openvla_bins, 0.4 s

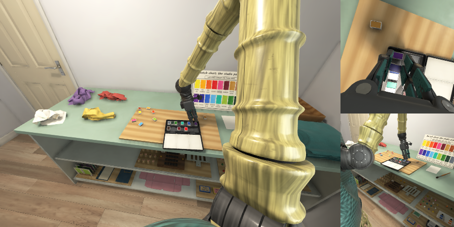R 148 28 811, 34 78 52, -12 59 -80, 29. Base. Head -40 36. Camera 572, 0 -81 -59

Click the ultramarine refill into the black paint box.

133 131 128 128 120 122 41 128 128 128 128 128
